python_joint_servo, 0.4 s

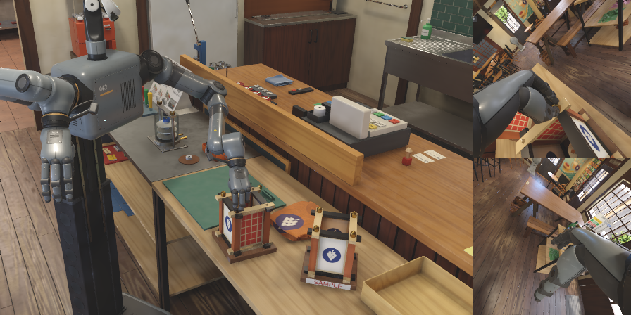R joints 74 133 -68 114 -94 71 -124, 416 -503 555, 0 0 -100, 64 -77 0, 96, tips 17 -13 122, 29 106 123, 6 107 125, -18 107 121. L joints 38 52 -63 107 45 -44 21, 555 83 224, 1 0 -100, -70 71 -1, 5, tips 16 -35 123, 24 -54 124, 6 -57 126, -13 -40 63. Torso joints 891. Base. Camera 1273 -1203 1149, -44 78 -45, 87 50 2
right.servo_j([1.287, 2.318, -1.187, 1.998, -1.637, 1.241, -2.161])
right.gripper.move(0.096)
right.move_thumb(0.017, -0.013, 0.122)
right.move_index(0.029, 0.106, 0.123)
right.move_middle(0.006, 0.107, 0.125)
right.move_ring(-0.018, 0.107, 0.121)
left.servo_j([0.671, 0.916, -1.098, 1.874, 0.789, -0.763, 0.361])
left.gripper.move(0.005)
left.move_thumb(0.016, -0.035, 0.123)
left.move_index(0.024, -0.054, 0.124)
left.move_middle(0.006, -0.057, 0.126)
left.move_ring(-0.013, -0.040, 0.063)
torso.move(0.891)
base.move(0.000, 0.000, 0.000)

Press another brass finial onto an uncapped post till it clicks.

right.servo_j([1.287, 2.317, -1.187, 1.997, -1.637, 1.241, -2.161])
left.servo_j([0.670, 0.916, -1.098, 1.874, 0.789, -0.762, 0.361])
left.gripper.move(0.003)
left.move_ring(-0.013, -0.041, 0.063)
